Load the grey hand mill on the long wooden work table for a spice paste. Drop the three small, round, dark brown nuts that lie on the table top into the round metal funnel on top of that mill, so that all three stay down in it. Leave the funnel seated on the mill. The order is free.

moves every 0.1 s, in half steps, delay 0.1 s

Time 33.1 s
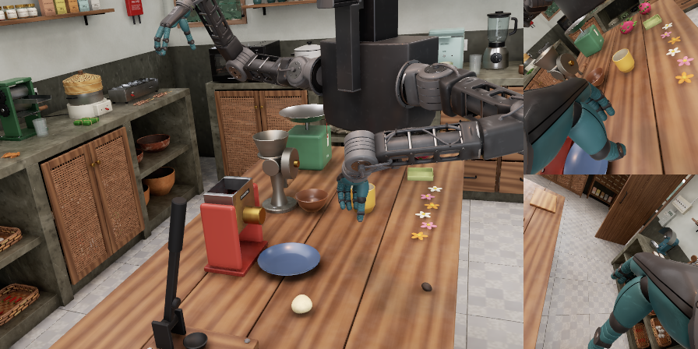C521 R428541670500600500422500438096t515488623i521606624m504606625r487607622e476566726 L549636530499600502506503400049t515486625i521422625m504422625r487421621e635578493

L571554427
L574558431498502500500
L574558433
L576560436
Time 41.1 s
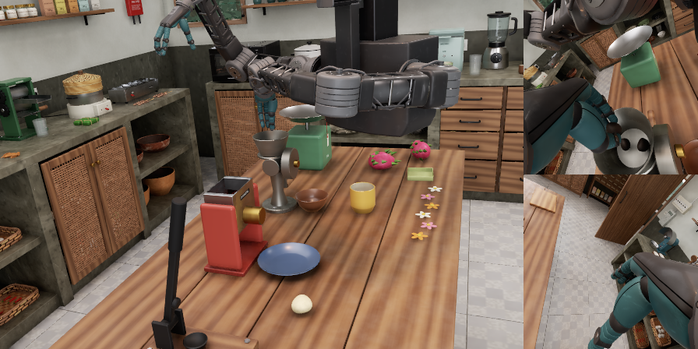C521 R428541670500600500422500438096t515488623i521606624m504606625r487607622e476566726 L499606638500600506506506400015t515469624i521439625m504439626r487445622e538560531

L502542498e500532496
L500522498e500522498
hold
L500500500
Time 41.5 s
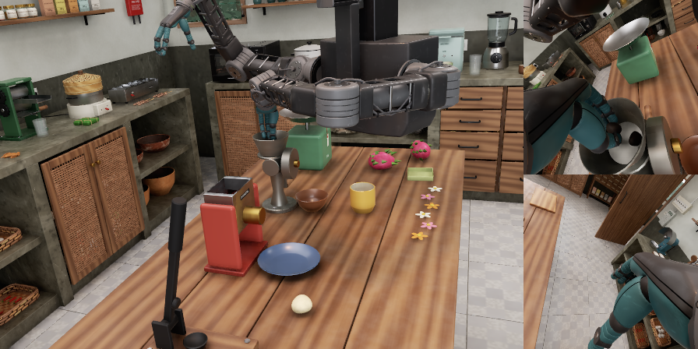C521 R428541670500600500422500438096t515488623i521606624m504606625r487607622e476566726 L499613638500600506505506400015t515469624i521439625m504439626r487445622e538566530

hold
Lt501496499i500503499
L500504500t500499500i500501500m500501500
Lt500501500i500499500m500499500r500499500
L500492500t500503500i500497500m500497500r500496500
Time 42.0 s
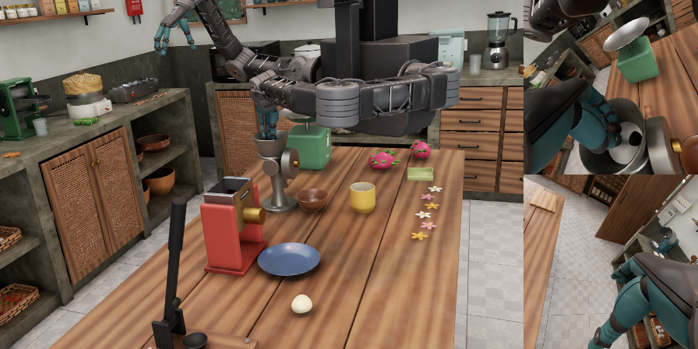C521 R428541670500600500422500438096t515488623i521606624m504606625r487607622e476566726 L499613638499600506506506400015t515469624i521439625m504439626r487445622e538566530

L500472500t500505500i500495500m500494500r500494500
L498452500t500516500i500483500m500486500r500482500
L496438498t500520500i500479500m500482500r500476500e504458500
L489424495t500515500m500485500e508426503
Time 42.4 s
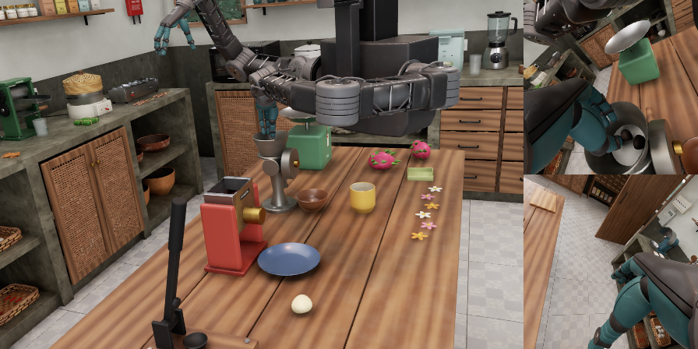C521 R428541670500600500422500438096t515488623i521606624m504606625r487607622e476566726 L499610638499600506506506400025t515474624i521434626m504434626r487440622e538565530

L479416488m500489499r500487500e513412507
L462418480e513424511
L449426473e506450516
L443440471e500472516
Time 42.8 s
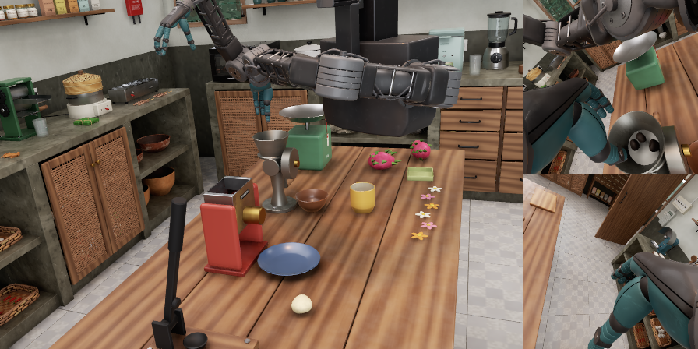C521 R428541670500600500422500438096t515488623i521606624m504606625r487607622e476566726 L495592636499600506506506400062t515491624i521415626m504415625r487415622e540550532

L445452473e500478516
L456468478e500480516
L468478483
L485490491
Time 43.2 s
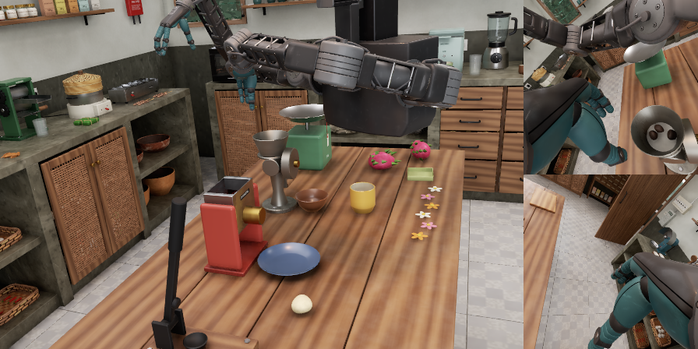C521 R428541670500600500422500438096t515488623i521606624m504606625r487607622e476566726 L484582631500600506505506400062t515492624i521415626m504414625r487414622e540544535

L496496498
L500500500
hold
hold
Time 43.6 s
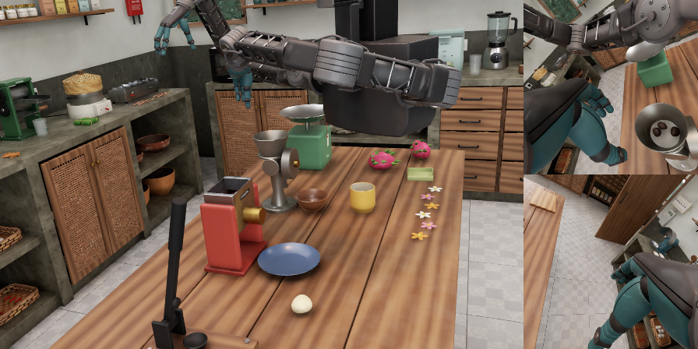C521 R428541670500600500422500438096t515488623i521606624m504606625r487607622e476566726 L482581630500600506505506400062t515492624i521415626m504414625r487414622e540544536

hold
hold
hold
hold
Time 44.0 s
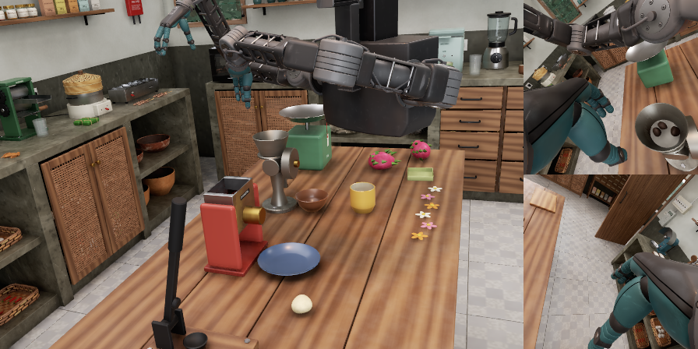C521 R428541670500600500422500438096t515488623i521606624m504606625r487607622e476566726 L482581629500600506506506400062t515492624i521415626m504414625r487414622e540544536

hold
hold
hold
hold
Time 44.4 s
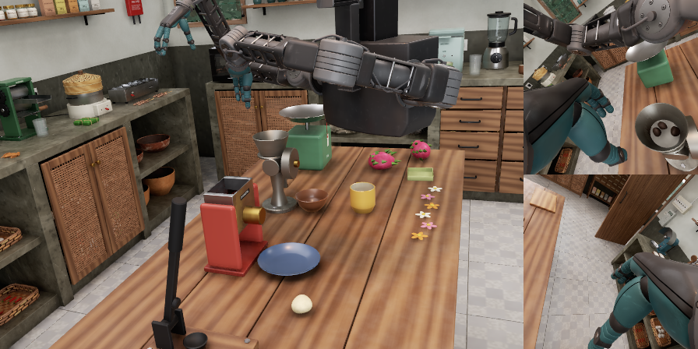C521 R428541670500600500422500438096t515488623i521606624m504606625r487607622e476566726 L482581629500600506506506400062t515492624i521415626m504414625r487414622e540544536

done
